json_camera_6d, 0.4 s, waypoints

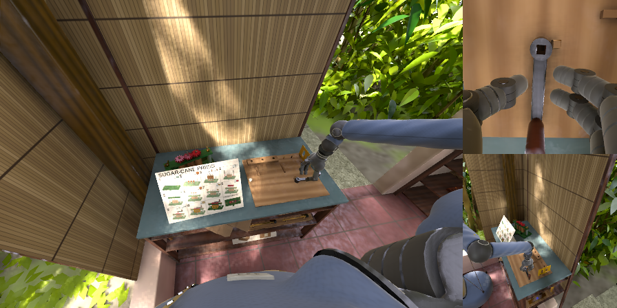R 473 136 978, -13 70 70, -12 -71 69, 28, tips 0 -26 176, 15 25 178, -15 24 178. Base. Head -13 46. Camera 869, -1 -69 -72
{"arm": {"position": [0.473, 0.136, 0.978], "rotation": [-0.984, -0.003, -0.178, -0.122, -0.713, 0.691], "gripper": 0.028, "thumb": [0.000, -0.026, 0.176], "index": [0.015, 0.025, 0.178], "middle": [-0.015, 0.024, 0.178]}, "base": [0.000, 0.000, 0.000], "head": [-0.222, 0.798]}

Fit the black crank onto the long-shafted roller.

{"arm": {"position": [0.475, 0.160, 1.003], "rotation": [-0.985, -0.008, -0.171, -0.113, -0.719, 0.686], "gripper": 0.028, "thumb": [0.000, -0.026, 0.176], "index": [0.015, 0.025, 0.177], "middle": [-0.015, 0.024, 0.178]}, "base": [0.000, 0.000, 0.000], "head": [-0.219, 0.798]}
